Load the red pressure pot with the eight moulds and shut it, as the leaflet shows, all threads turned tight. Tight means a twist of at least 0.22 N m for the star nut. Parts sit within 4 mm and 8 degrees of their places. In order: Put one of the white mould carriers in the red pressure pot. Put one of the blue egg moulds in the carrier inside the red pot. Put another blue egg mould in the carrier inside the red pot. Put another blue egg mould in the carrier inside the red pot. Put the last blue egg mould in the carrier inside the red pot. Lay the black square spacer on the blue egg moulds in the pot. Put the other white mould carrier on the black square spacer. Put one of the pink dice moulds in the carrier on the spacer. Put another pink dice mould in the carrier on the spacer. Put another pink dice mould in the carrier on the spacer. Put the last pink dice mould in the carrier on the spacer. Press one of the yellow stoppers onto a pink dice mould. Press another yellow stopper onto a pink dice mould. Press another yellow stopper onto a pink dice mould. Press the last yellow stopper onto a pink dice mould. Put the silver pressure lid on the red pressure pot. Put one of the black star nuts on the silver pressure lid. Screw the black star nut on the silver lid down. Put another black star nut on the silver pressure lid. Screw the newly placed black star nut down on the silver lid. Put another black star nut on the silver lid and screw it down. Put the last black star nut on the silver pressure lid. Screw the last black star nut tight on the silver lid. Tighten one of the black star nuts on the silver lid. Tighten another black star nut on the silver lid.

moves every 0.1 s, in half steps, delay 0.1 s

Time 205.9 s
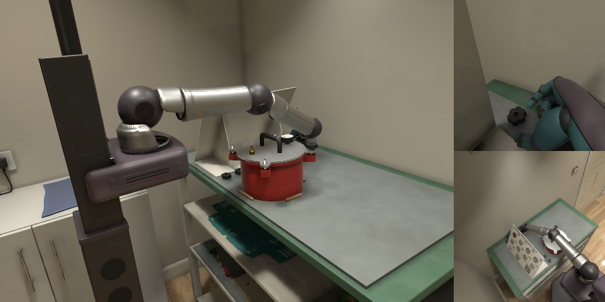C519 R563610594444560558565488575028t515517625i515576625m506544574r490540566l479539559e518543489

hold
hold
hold
R492502512
R485506525
R481510532
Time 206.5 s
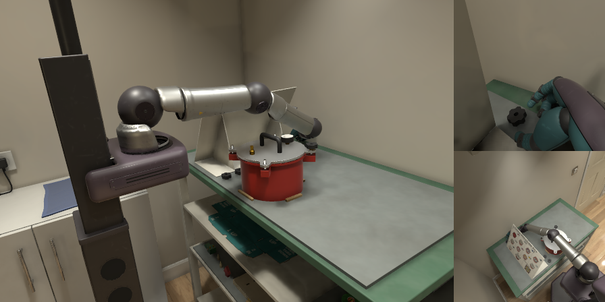C519 R562610594444559558565488575028t515517625i515576625m506544574r490540566l479539559e517543490

R482510528
R487506519
hold
hold
R496500499
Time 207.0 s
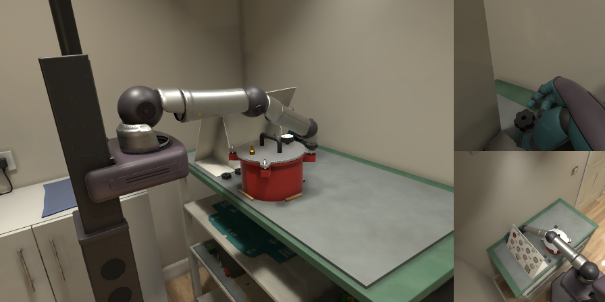C519 R560612599444559558565488575028t516517625i515576625m506544574r490540566l479539559e515547494

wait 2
Rt498500499
Rt499505500i500495500
hold
Ri500495500
Rt499505500i500496500
Rt499505500i500496500
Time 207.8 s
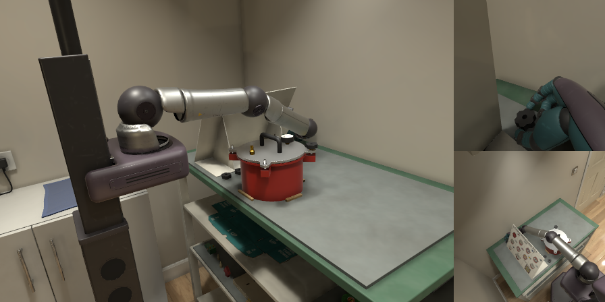C519 R560612599444560558565488575022t516521625i515571625m506544574r490540566l479539559e515547494

Rt499506500i500495500
Rt499508498i501493498m500500499r500500499
Rt500514496i502487496m500500497r500500497l500500498
Rt499510498i501491498l501500497
Rt499510498m500500497r500500497
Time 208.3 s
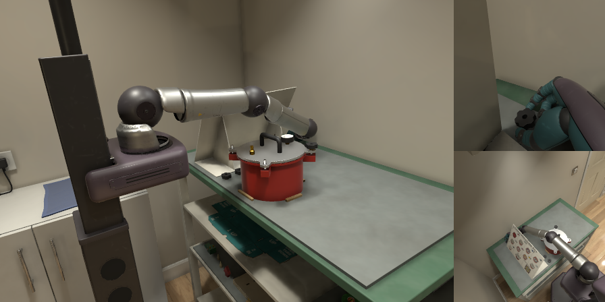C519 R560612599444560558565488575018t516523624i516569625m507544572r490540564l479539558e515547494

Rm500500497r500500497l501501497
Rm500500497r500500497
hold
Rm500500497r500500497l500500498
R500496494
R508490482m500500497r500501497l500500498
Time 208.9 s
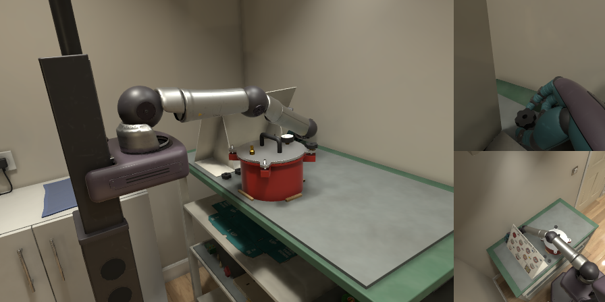C519 R560612599444560558565488575019t516523625i515569625m507544568r490540560l479540554e515547494

R518482464
R528476446m500500497l500501499
R535472434500500500500
R537472428t501509498m500501498r500501499l500501499
R537474426
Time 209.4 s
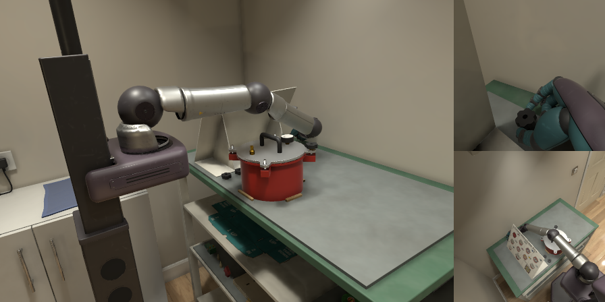C519 R564610593444560558565488575018t515523624i515569625m507544563r490541557l479541552e518543489

R539474427
R539476427r499501499l500501499
R539474427
R535474425500498500500
R513466424500490500500
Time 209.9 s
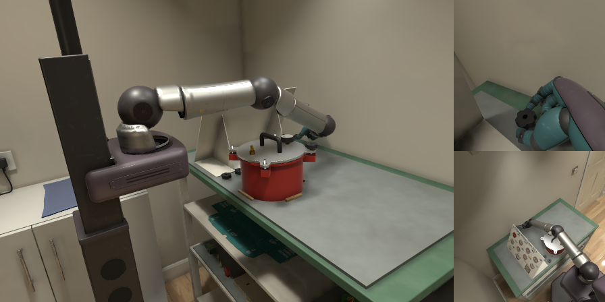C519 R572604577444560558565488575019t515523624i515569625m507545563r490542556l478542551e522537479

R487454420500478500500
R462438405500466500500
R445426387500456500500t502510498i501490498r500501500
R435418373500448500500t502512497i501488497
R429414367500442500500t502515497i502486497
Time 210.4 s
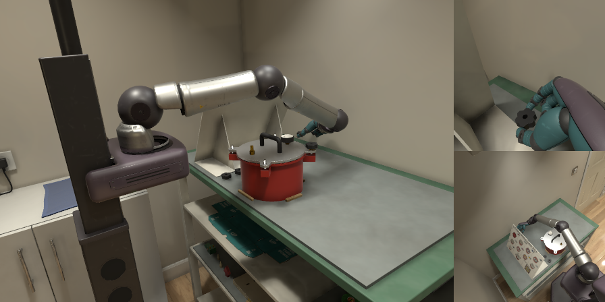C519 R569596561437560549553488584019t516523624i515569625m507545563r490542556l478542550e524528470

R425414363499440502500t502517496i503484496
R424418361499438502500t502519495i503482495
R423426358499440502500t502521494i503480494
R422436360500442500500
R429454373500450500500
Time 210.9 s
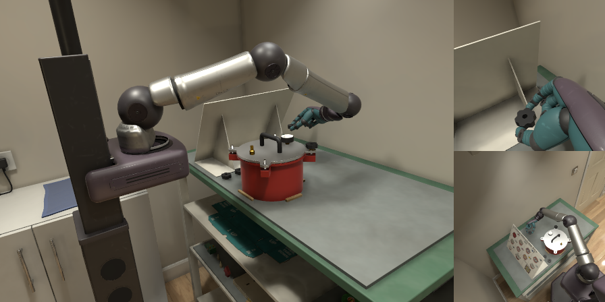C519 R555580534423560521517488598018t517524624i515569625m507545563r490543556l478542550e523514459

R439470393499458502500
R458486429499472502500
hold
R490498486
Rt500513497i501486496
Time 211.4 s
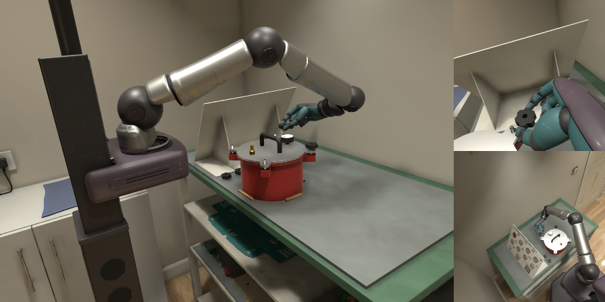C519 R544574514420560501492488599018t517524624i516569625m507545563r490543556l478542550e521506453

Rt500508499i500492498
hold
hold
hold
R497500501
hold
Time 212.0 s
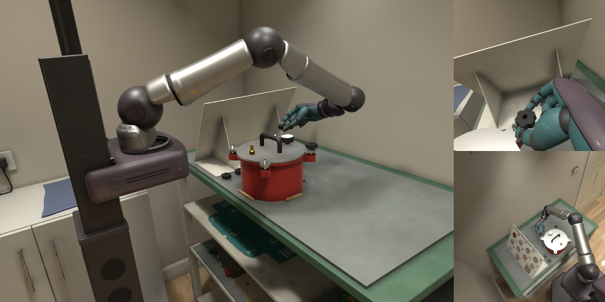C519 R544574513420559500491488599019t516523625i514569625m507545563r490543556l478542550e521506453

R496500501
R496500501
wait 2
R483500494
R467500491
R458500488
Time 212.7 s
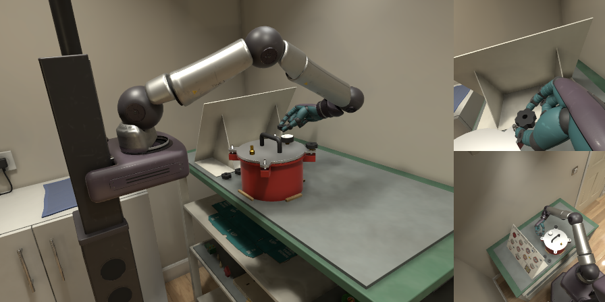C519 R542574513420559500491488599019t516523625i514569625m507545563r490543556l478542550e520505452

R460500489
R470504490
R483506494
R491510497
R496512499
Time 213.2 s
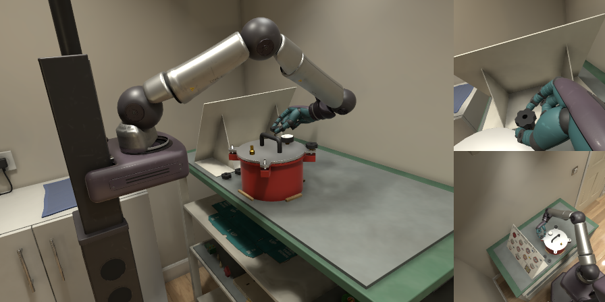C519 R536575511420559500491488599019t516523625i514569625m507545563r490543556l478542550e519501450

R496516499
R498516499
R498512499
R498506499
hold
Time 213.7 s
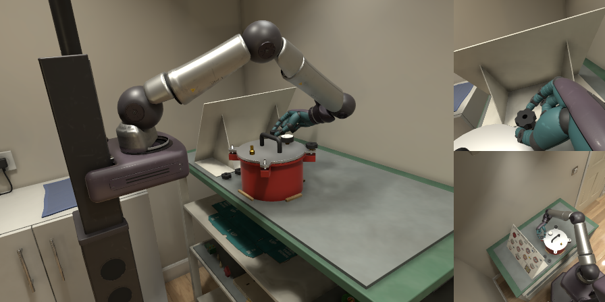C519 R536578511420559500491488599019t517523625i514569625m507545563r490543556l478542550e519502450

Rt499509498i502491498
R498500499
hold
Rt499505499i500496499
R498500499500498500500t500500501i499500500
R496498499500498494500t500498500i500502500e495490509
R496498499500500481500t500496500i500504500
R494494500499504466500t500496499i500504500
R490492499499504453500t500496500m500499502r500499501l500499501
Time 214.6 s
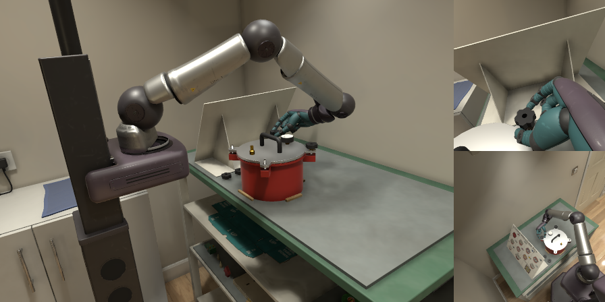C519 R536578511423563499490488599024t517520625i515573625m507545563r490543556l478542550e517499450

R488490498499504445500t499498500m500499506r500500503l501497503
R487490500497504438500t499500500m500498507r500499504l500499504
R487492500499504434500m500499507r500497504l501498504
R485492499498504430500t499501500m500500506r500498505l501499505
R485494499497504432500r500499505
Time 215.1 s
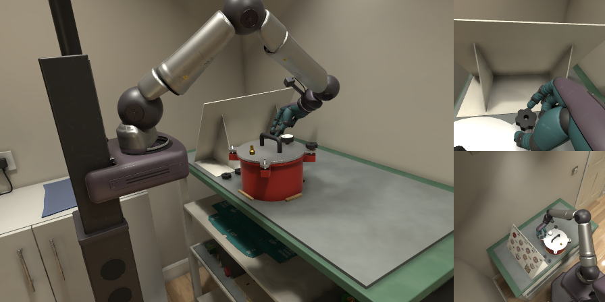C519 R536578512453588501490494599026t516518625i515575625m507543571r490540561l478539555e505480448

R485494499497504434500r500501503l500501503
R488496498499504441500r500500502l500500502
R488496498498504449500
R491498497498502461500r500500501
Rr500500501
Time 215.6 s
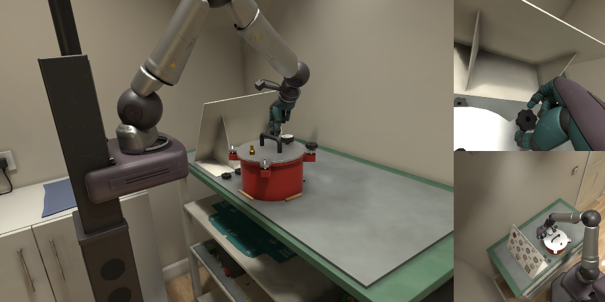C519 R535578512493600500491499600026t515518625i515575625m507543574r490540565l478539559e491467446

hold
hold
hold
hold
R500500506t500504499i501497500
R500500513t500509498i501492499m500500498r500500498l500501498
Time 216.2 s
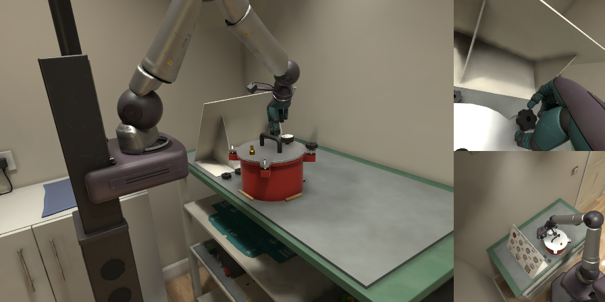C519 R535578512500600499491500600026t515518625i515575625m507543574r490540566l479539559e489466446

R486500516t500501500i500499500m500500501r501500500l500501500
R470498520r500500501
R460498539i500504501r500500501l501500501
R465500560
R496500568t501509499
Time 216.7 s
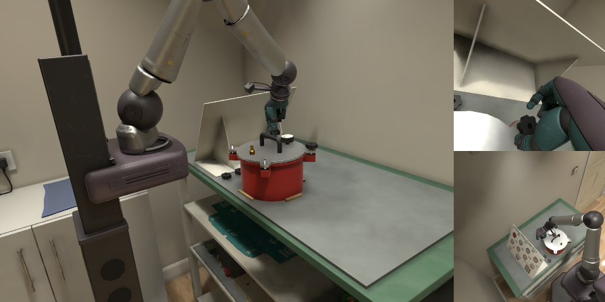C519 R532578514500600499491501600031t514513625i515573625m507543574r490540566l479539559e489465447

R534502562t499513499
R564500523t495513499
R571500482t492506499
R544500445t495500500
R504500425t497496501
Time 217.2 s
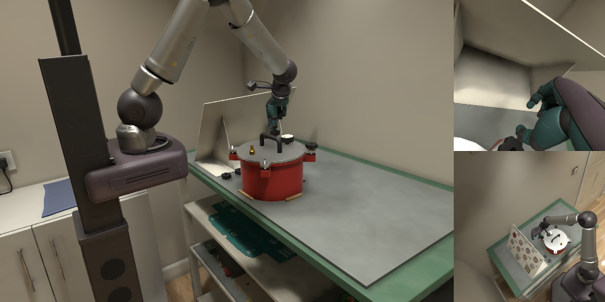C519 R537578523500600499491501600017t516527624i515574626m507543575r490540566l479539559e493469452

R460500442t500494501
R434500472t503492501e463474484
R431500517t507493501e472480508
R446500554t509498501e491492528
R489500570t509504500e513508538
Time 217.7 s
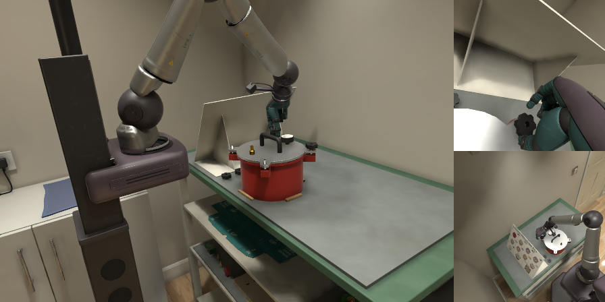C519 R533578514500600500491500600030t509514624i515574626m507543575r490540566l479539559e489466447

R532500563t505510500e530520537
R561500527t500511499e535526520
R568500485t497509499e530522499
R544502445t495504499e510508476
R508502427t493497500e491494463
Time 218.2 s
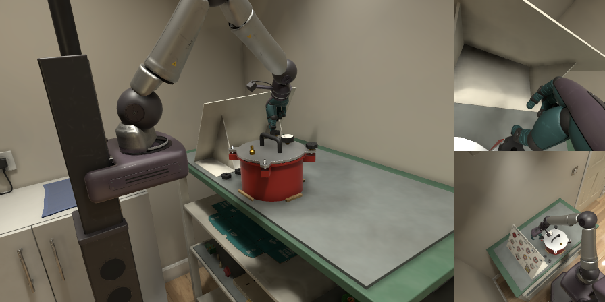C519 R538578523499600499491501600016t523528623i515574626m507543575r490540566l479539559e493469451

R462502437t492491502e474480464
R431502466t497487503e465476478
R426500513502500501500t503487502e474482502
R444502553
R489500570t509502501
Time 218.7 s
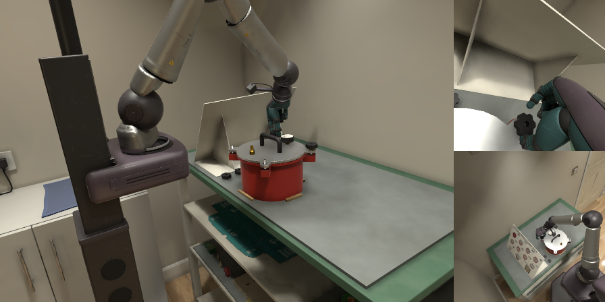C519 R533578514500600500491500600029t507514624i515574626m507543575r490540566l479539559e489466447

R531500565t507509500
R562500529t502515500
R570500487t496514499
R547502446t494507499
R508502427t492500500
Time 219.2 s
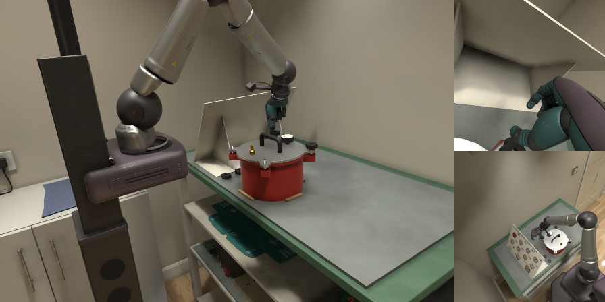C519 R536578524500600500491500600019t524524624i515574626m507543575r490540566l479539559e493469452

R464502437t492494501
R431502466t496489502
R428500514t503489502
R444502553t506495501
R487500571t509502501
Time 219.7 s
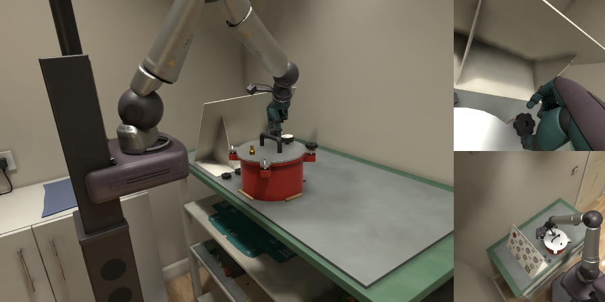C519 R533579514501600500491500600028t505515624i515574626m507543575r490540566l479539559e489466446

R529500566t509511500
R559500532t504519500
R571500490t497520499
R549502447t490512499
R510502425
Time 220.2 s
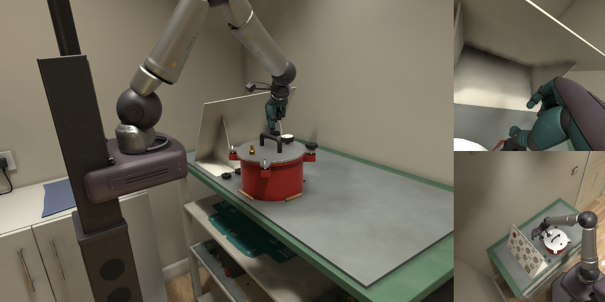C519 R536579524500600500491500600019t524524624i515574626m507543575r490540566l479539559e493469452

R463500439t492496501
R431500466t495491502
R420500501t502489502
R429502518t506494501
R460500506t510502501
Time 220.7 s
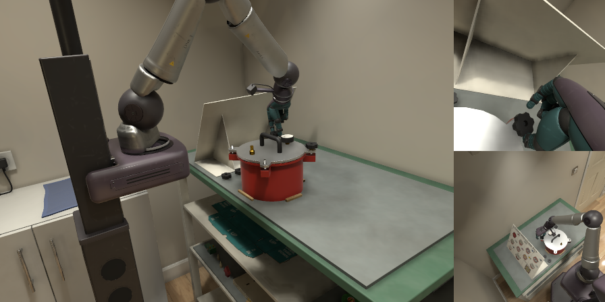C519 R534579514501600500491500600026t502517624i515574626m507543575r490540566l479539559e490466446

R495500484t511506500e494496498
R528498472t509506500
R544498477500494500500t505503500
R536498487500468500500t500501500
R521500494500444500500t498500500
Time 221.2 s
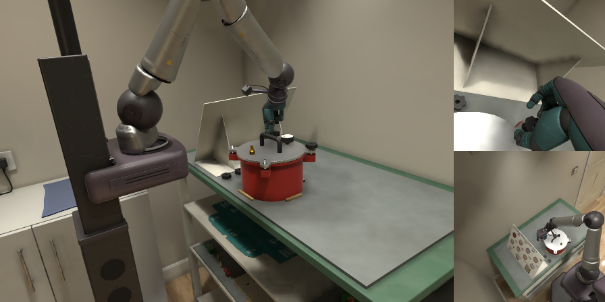C519 R532579512500600500491500600024t518520624i515574626m507543575r490540566l479539559e489466446

R507500498500446500500t497500500
Rt497501500
R499498497
hold
hold
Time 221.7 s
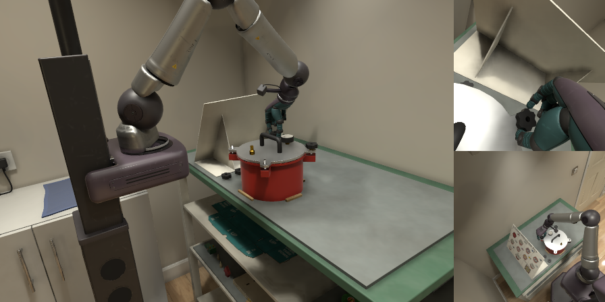C519 R535579512500600500464500593023t515520624i515574626m507543575r490540566l479539559e495470446

hold
R498500499500498500500t501495500i500504500
hold
R498496499t500496500
R498490499500496500500
R494470498500488500500
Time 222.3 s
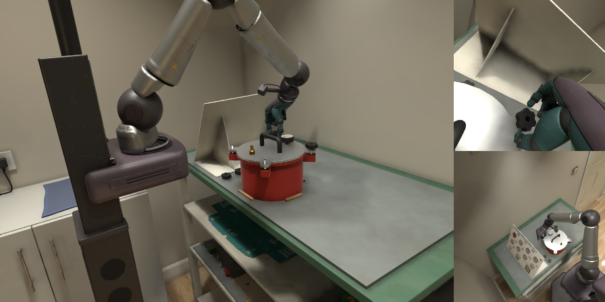C519 R535579512500600500463500593030t515516624i515578626m507543575r490540566l479539559e495470446

R491448495500476500500
R473430485500456500500
R454424472500438500500
R434432459500426500500
R421442453500422500500
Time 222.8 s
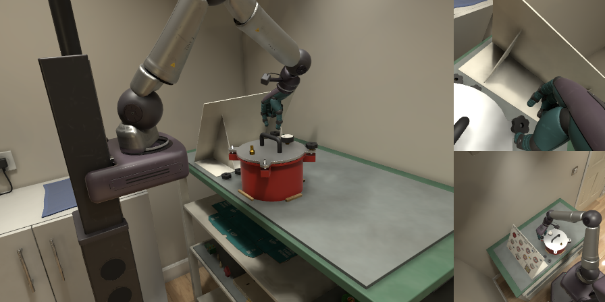C519 R532569510500600500445500584030t515516624i515578626m507543575r490540566l479539559e492468446

R417462451500428500500
R422478455499440502500
R446492467499460502500
hold
R488498492
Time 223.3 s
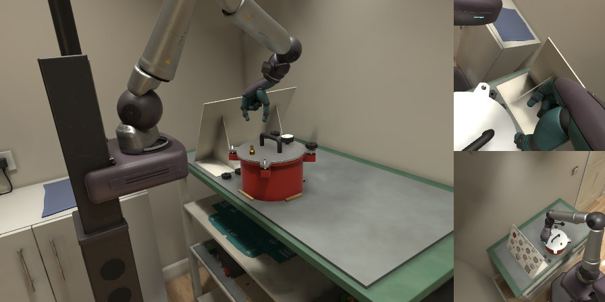C519 R517562502500600500414500551030t515516624i515578626m507543575r490540566l479539559e485463444

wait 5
R499500497
hold
hold
Rt500499500i500502500
Rt500493501i501509501m499501511r500499505l500499501
Rt500484501i503516501m498510531r499501525l501497513
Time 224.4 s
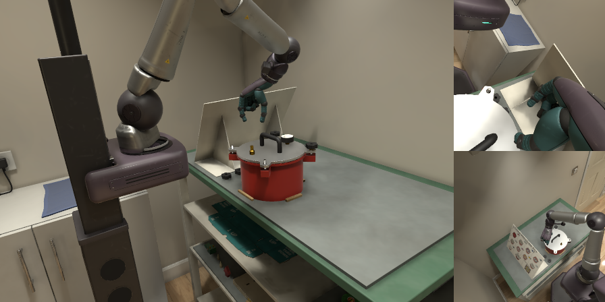C519 R516562501500600500412500548030t515515624i515578626m507543575r490540566l479539559e484463444

Rt500477499i505523499m498538546r497527550l499509537
Rt500480497i504516498m498559536r497555549l495541546
Ri503510498m500543518r498563526l491561529
Rm500524502r500534506l494553505
Rm500511499r500517497l499523495
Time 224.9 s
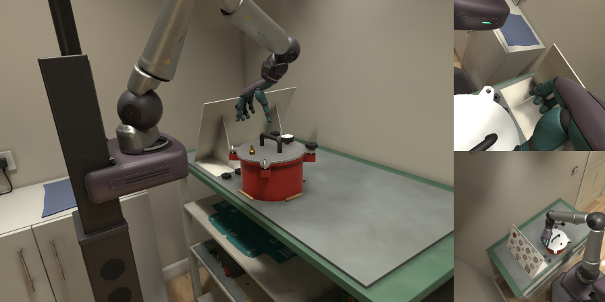C519 R516562501500600500412500548096t515489623i521604625m504597626r487597624l473587609e484463444

Rr500507498l500510495
Rm500504500
hold
hold
hold
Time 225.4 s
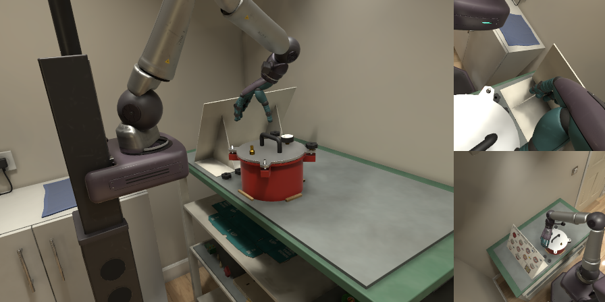C519 R516562501500600500412500548096t515488623i521605624m504606625r487607621l472604602e484463444

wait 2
R470514507496496499500t500506502i500496501m500497500r500496500l500497501
R441530514494492500500t500518502i500484501m500488500r500488500l501491505
R406554522492486499500m500488500r500488500l501490505
R391572523489484501500t500512500i500489500m500488500r500488500l500489504
R392594521487480500500t500510500i500489500m500488500r500488500l500490502
R402610516485478499500t500505500i500489500m500488500r500488500l500493501
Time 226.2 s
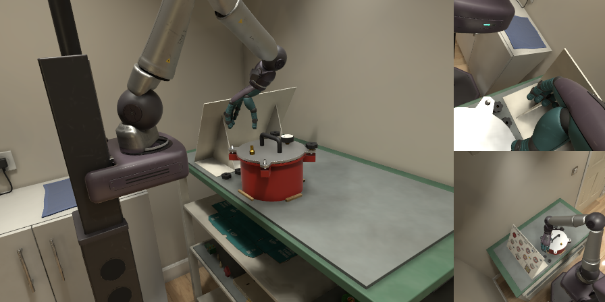C519 R505569504500600496410502543071t515505625i521589625m504593625r487593621l473592608e484462447

R423624508485478499500t500505500i500496500m500489500r500494500l500495500
R444630498485478499500t500503500i500497500m500495500r500495500l500495500
R468626489488482498500t500503500m500497500r500496500
R484612486490484499500t500503500e563564557
R494576487t500504500i500497500m500497500
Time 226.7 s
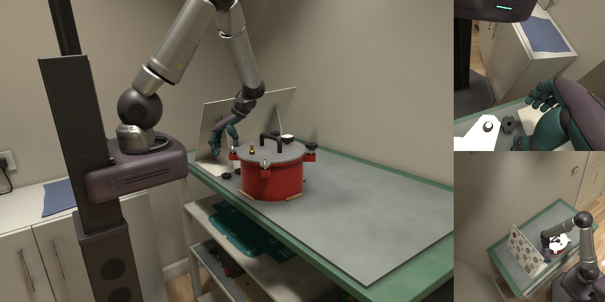C519 R490593505502599486404506529052t515513625i521579626m504580625r487580622l473581609e496472458

R496540492496494499500t500502500i500499500m500499500
hold
Ri500501500
hold
hold
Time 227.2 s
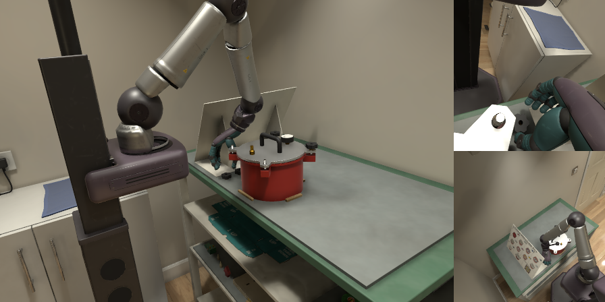C519 R489603503503598483403507524047t515516625i521578626m504578625r487579622l473581609e501477463

R501514498t500505500i500494500m500495500r500495500l500495500
R501530498
R501544498t500505500i500494500m500495500r500495500l500495500
R500548500t500505500i500494500m500495500r500495500l500495500
R498538499t500505500i500494500m500495500r500495500l500495500
R498524499t500505500i500494500m500495500r500495500l500495500
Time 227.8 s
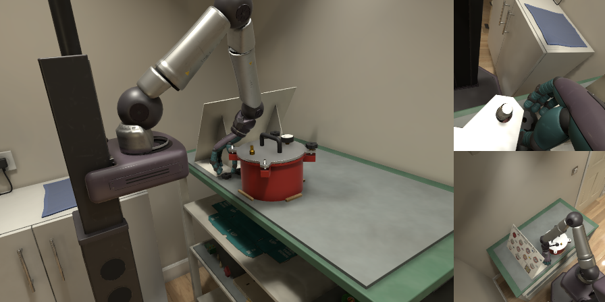C519 R490608504503598483403507524034t515522625i521571626m504572625r487572622l472574609e505481465

Rt500501500i500498500m500499500r500494500l500494500
R499504497t500507498i500497499m500499499r500494500l500494500
Rt501512497i500495498m500498499
Rt501516496i500493498m500497499
Ri499493498m500496499
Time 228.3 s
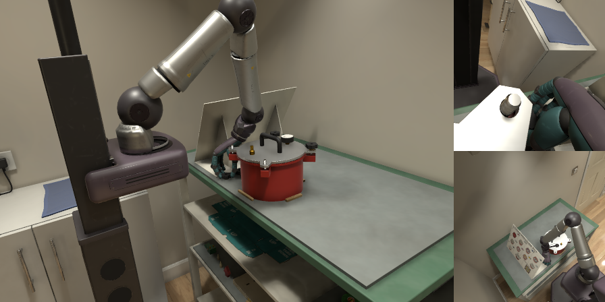C519 R490612504503598483403507524028t515524624i521567625m504569625r487564622l472565609e506484465

Ri499492498r500499500l500499500
Rm500495499
hold
R502488501500504500500
R505464504500510500500
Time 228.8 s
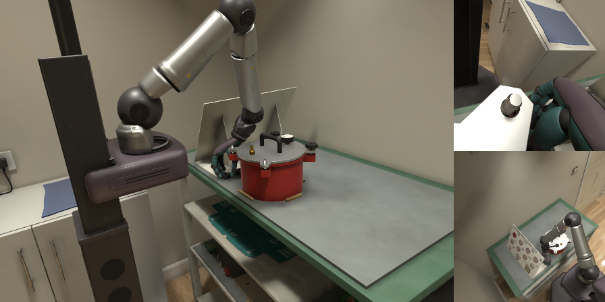C519 R490612503503598483403507524027t515525624i521567625m504569625r487562622l472564609e507484465

R511424506500518500500
R516378508500524500500
R524346497500528500500
R531330483500528500500
R533348458500528500500
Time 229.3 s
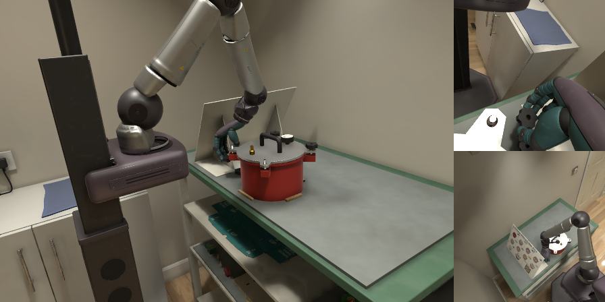C519 R493592505501598483407507537027t515526624i521567625m503569625r487562622l472564609e498473459

R532388435500524500500
R525434430500518500500
R515468450
hold
R501496490
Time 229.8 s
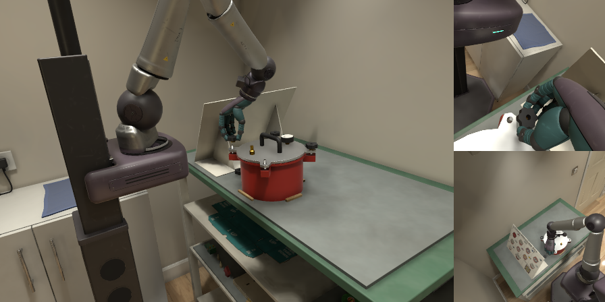C519 R498574494499599483413507549027t515526624i521567625m503569625r487562622l472564609e481461448

hold
hold
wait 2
R496500482504500501500
R492502468505500504500
R491500463505500504500
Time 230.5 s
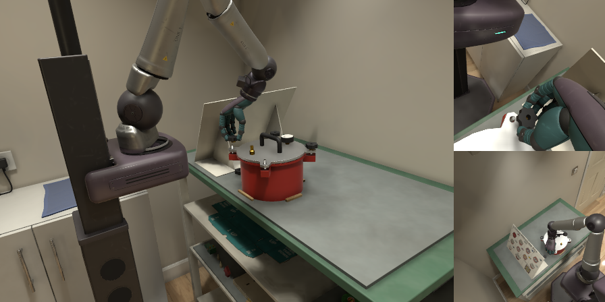C519 R498574492498599484413506550027t515526624i521567625m503569625r487562622l472564609e480460447

R492500474
R496504486502500501500
R497510495
R499516497
R499518497
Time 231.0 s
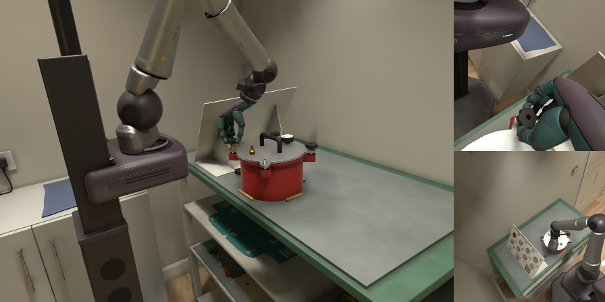C519 R497575489497599485413505550027t515526624i521567625m503569625r487562622l472564609e479460445

R499514497
hold
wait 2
Rt500506499i500496499m501498499
R499502497503498499500t499500500i500499500m500500501
R497502497509498499500t500498500i500502500m500502500r500502500l500502500
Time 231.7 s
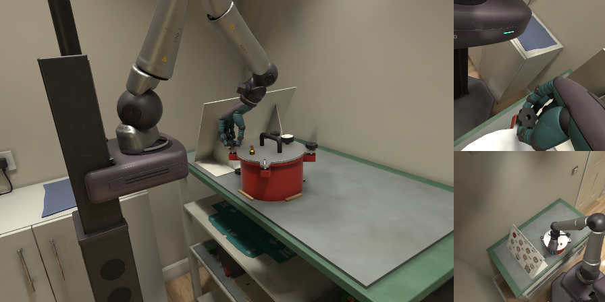C519 R497577489497599485413504550028t515525624i521567625m504569625r487562622l472564609e481461445

R495502496516500497500t500496500i500504500m500504500r500505500l500505500
R495500496523502495500t500496500i500505500m500505500r500506500l500506500
R494498498523500493500r500504500l500504500
R491498501518500496500i500503500r500508500l500508500
R488500504
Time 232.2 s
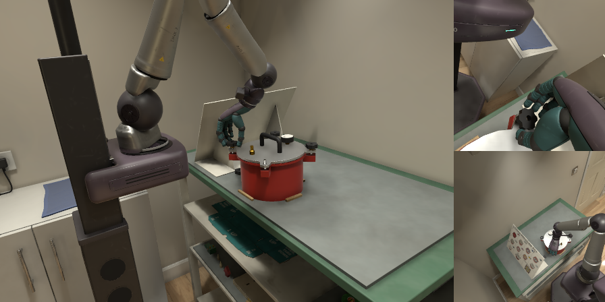C519 R497578489500600498413501550038t515520624i522573626m504574626r487570622l472572609e479460441

R478500495
R467500485
R444500490
R432500507t502505500
R441500537
